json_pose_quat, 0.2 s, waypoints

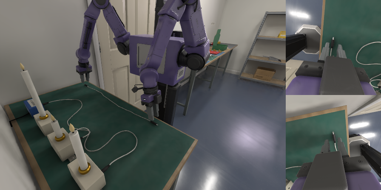R 295 -469 51, -1 -22 -98, -100 5 -1, 28. L 328 168 52, 2 21 -98, 100 -8 1, 28. Base. Camera 773 421 456, -70 -51 -49, -60 80 3
{"right": {"position": [0.295, -0.469, 0.051], "rotation": [0.077, 0.684, -0.722, 0.076], "gripper": 0.028}, "left": {"position": [0.328, 0.168, 0.052], "rotation": [0.071, -0.730, -0.674, -0.082], "gripper": 0.028}, "base": [0.000, 0.000, 0.000]}

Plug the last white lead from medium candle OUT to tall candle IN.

{"right": {"position": [0.293, -0.472, 0.051], "rotation": [0.079, 0.679, -0.726, 0.076]}, "left": {"position": [0.326, 0.168, 0.051], "rotation": [0.073, -0.728, -0.677, -0.080]}, "base": [0.000, 0.000, -0.001]}
